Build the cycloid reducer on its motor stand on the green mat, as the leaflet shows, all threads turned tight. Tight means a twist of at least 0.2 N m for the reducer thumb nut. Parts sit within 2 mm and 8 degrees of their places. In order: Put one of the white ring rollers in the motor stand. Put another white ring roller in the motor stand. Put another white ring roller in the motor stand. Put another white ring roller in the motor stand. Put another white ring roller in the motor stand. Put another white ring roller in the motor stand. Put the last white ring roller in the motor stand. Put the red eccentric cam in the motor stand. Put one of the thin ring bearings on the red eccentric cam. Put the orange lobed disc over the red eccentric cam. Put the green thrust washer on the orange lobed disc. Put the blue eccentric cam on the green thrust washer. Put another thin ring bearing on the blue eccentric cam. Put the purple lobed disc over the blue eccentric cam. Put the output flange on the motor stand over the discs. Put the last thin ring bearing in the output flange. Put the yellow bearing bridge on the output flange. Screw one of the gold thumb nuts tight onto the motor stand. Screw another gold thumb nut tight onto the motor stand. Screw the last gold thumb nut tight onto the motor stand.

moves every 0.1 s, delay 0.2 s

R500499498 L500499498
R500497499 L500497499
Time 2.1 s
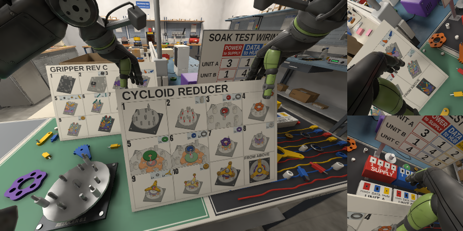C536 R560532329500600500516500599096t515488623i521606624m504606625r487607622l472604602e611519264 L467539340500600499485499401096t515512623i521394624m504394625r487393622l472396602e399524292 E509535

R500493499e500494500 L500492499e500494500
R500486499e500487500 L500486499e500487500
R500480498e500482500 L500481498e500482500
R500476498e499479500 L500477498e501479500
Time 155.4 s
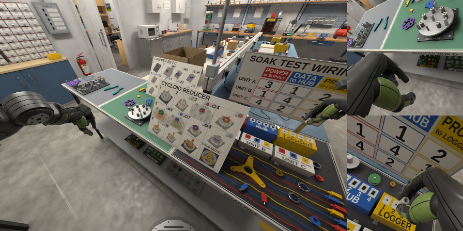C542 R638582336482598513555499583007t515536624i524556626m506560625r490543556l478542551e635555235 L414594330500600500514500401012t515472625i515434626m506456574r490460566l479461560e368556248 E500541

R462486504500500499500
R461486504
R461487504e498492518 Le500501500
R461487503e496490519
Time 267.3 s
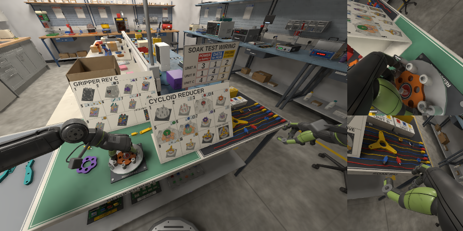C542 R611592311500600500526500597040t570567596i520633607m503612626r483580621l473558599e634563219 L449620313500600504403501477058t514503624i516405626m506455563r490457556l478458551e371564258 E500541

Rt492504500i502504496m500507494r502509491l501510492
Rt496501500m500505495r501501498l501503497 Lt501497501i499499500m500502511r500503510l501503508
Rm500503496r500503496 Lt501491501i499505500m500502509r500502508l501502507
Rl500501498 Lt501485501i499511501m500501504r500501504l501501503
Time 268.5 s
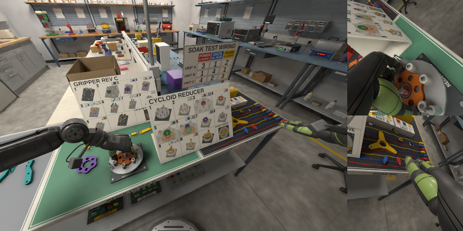C542 R611592311500600500526500597030t555604574i526643597m504653602r483642602l460623585e633563219 L449619313499600504403500477053t514499625i515405626m506457566r490459559l479460554e371564258 E500541

Lt500499500r500500502
hold
Ll500500501
Ri499494507m500492508r500502498l500499500 Lt501500500r500500501
Ri498494507m500487512r502493507
Ri497495506m500487511r503486512 Lm500500501
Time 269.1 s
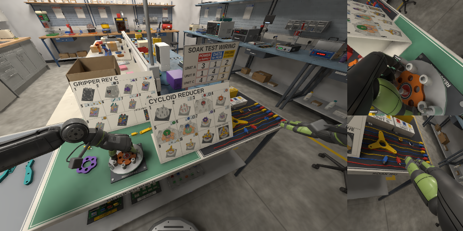C542 R611593312500600500526500597030t555604574i526643597m504653602r483642602l460623585e633563219 L449619313499600504403500477054t514499625i515404626m506456572r490459563l479461557e371564259 E500541

Ri497486511m500491507r502486512
Ri499486511r500484511
Ri500485511r499484509
Ri500484509r500483509 Lr500500501
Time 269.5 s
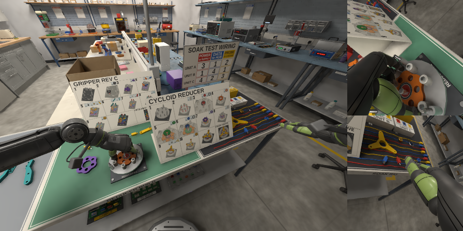C542 R611593312500600500526500597019t555604574i524636606m504640614r485630612l460620588e633563219 L449619313499600504403500477054t514499625i515404626m506456572r490459564l478461558e371564259 E500541

Ri499484508r501483507 Ll501500501
Ri499483507r501482506
Ri499483505r501483504
Ri499483504r501487502
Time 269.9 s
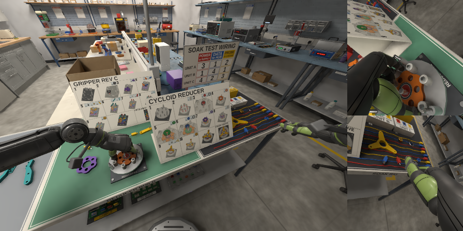C542 R611593312500600500526500597007t555604574i523614620m504638615r485611623l460620589e633563219 L449619313499600504403500477054t514499625i515404626m506456573r490459565l479461558e371564259 E500541

Ri499483503r501491501
Ri499482501r501493500
Ri499482500r500494499
Ri500486499r500495499
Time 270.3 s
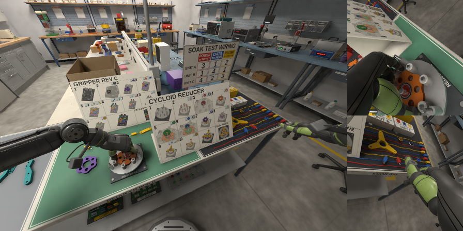C542 R611593312500600500526500597000t555604574i522593625m504638615r486592627l460620589e633563219 L449619313499600504403500477054t514499625i515404626m506456573r490459565l479461559e371564259 E500541

R500499502r500495499 L499500500
R504501511i500497500r501494499 L498488500500499499500e498494497
R509503521500501501500r501494498 L496476501500496499500e497488495
R515505531501501503500r500495498 L491474504500490499500t500503500i500501500m500500502r500501501l500500501e497490491
